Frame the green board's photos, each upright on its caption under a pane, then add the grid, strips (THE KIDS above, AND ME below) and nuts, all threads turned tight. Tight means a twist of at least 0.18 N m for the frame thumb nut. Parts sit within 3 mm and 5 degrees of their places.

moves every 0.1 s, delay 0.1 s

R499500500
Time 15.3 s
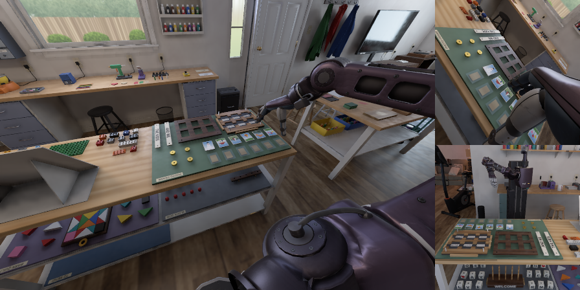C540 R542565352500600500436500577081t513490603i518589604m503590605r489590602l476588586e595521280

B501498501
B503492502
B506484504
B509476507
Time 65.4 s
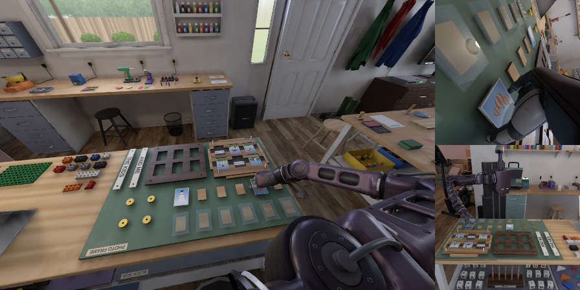C540 R543633340495592540401500487042t512501604i512576605m505536562r492534555l482533550e601559281

Rt500505500i500495500
Rt500500501
Rt500504500i501496500m500500499l500500499
Ri501494500m500500498r500500498l501500498
R499499500i501495500m500500497
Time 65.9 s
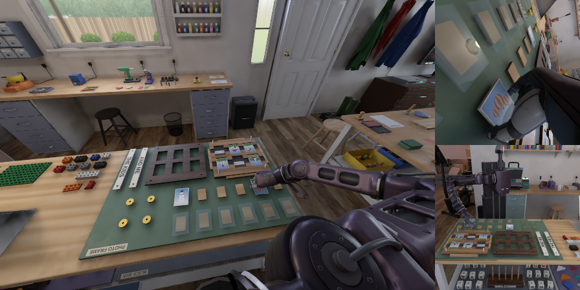C540 R543633340495592540401500487036t512505605i513570605m505536561r492534555l482533549e601559281

R499497500t500505500i500495500r500500498l501500498
R499492500m500500498r500500498
R499485499t501505500m500500498l500500498
R497479501
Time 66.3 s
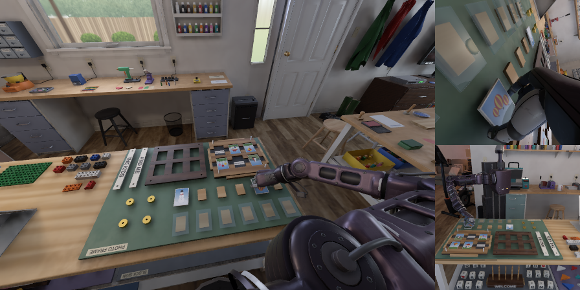C540 R543630340495592540401500487036t512505604i512570605m505536558r492534552l482533547e602558280

R495476505
R487477515501500500500
R478482527501500499500
R470489538502499498500
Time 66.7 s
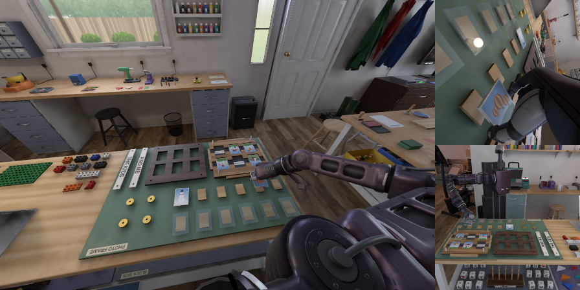C540 R539621345496591541401501487036t513505604i512570605m505536557r492534552l482533546e601555284

R466495543502499498500
R466499543502499498500
R466500543502499498500
R466500543503500498500
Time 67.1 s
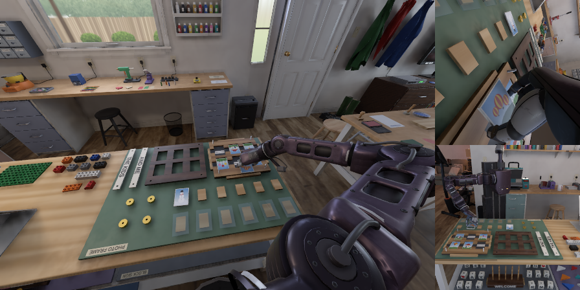C540 R526620362497590542401504485036t513505604i512570605m505536557r492534552l482533546e591555303

R466499543503500498500
R466500543503499498500
R467500542503499498500
R467500542e458500535
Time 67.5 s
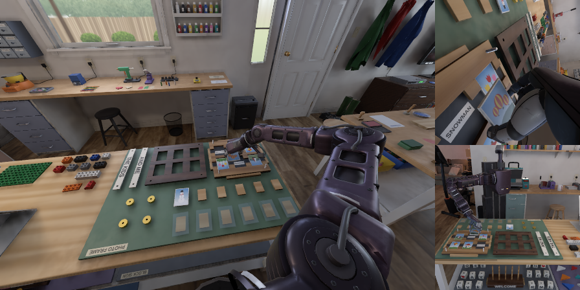C540 R513621379499589545401507485036t513505604i512570605m505536557r492534552l482533546e577556318

R467499542503500498500
R472501537
R480507525502499499500
R489508513t499505500r500501499l500501500
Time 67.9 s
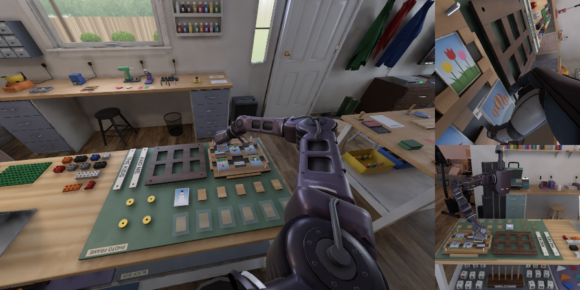C540 R502622393501588547402509484036t513505604i512570605m505536557r492534552l482533546e561557328

R496504505
hold
hold
hold
hold
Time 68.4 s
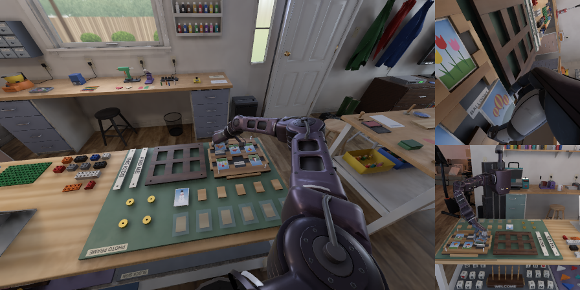C540 R501623395500588548402509484036t512505604i512570605m505536557r492535551l482534546e559558329

hold
R501499498
hold
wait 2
R499507498
